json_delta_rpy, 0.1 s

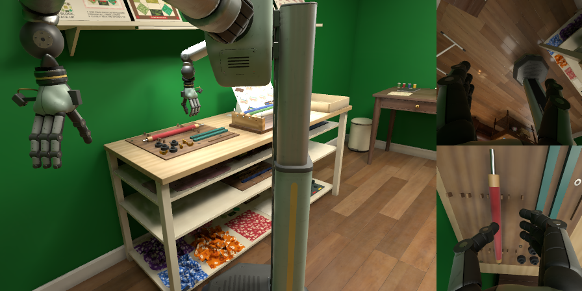R 390 -651 134, 4 -2 -100, -83 56 -4, 36, tips 0 -27 145, 23 26 147, 0 26 147, -23 26 146. L 427 368 294, 0 0 -100, 0 -100 0, 126, tips 0 76 145, 23 -74 147, 0 -74 147, -23 -74 147. Base. Camera -5 921 503, 14 -93 -34, -99 -13 -5

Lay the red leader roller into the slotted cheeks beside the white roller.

{"right": {"position": {"x": -3.3, "y": -19.1, "z": -5.7}, "rotation": {"roll": 0.8, "pitch": 0.9, "yaw": -1.1}}, "left": {"position": {"x": 0.1, "y": -0.3, "z": 0.1}}}
